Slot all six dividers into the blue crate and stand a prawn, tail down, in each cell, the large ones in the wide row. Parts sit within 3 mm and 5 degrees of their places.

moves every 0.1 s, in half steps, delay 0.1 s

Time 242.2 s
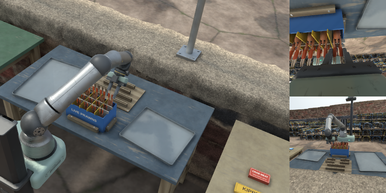C542 R484807583471577444590501455033e474721540

hold
hold
hold
hold
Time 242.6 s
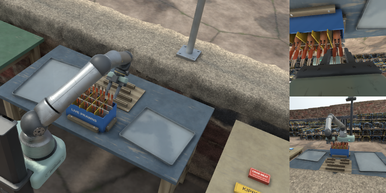C542 R484807583471577444590501455043e474721540

R504478507
R507454515
R509428522
R509412522
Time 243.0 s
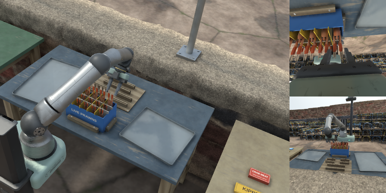C542 R485800585471577444589501455043e473720540

R496404513
R480406500
R476420493e483464481
R481440493
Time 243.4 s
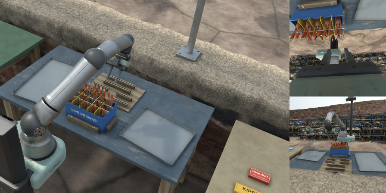C542 R483780587471578444590501455043e468713539

R491464495
R496482499
hold
hold
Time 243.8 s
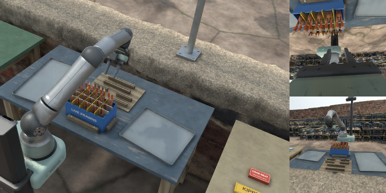C542 R481773586471577444590501455043e466709537

R500500500
hold
hold
hold
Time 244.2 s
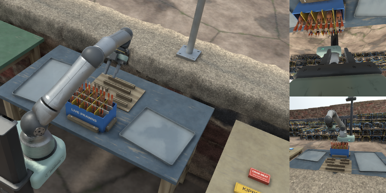C542 R481773586471577444590501455043e466709537

hold
hold
hold
hold
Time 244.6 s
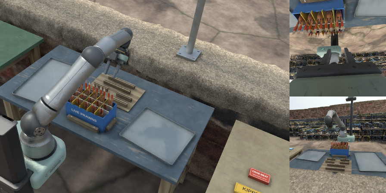C542 R481773586471577444590501455043e466709537

done
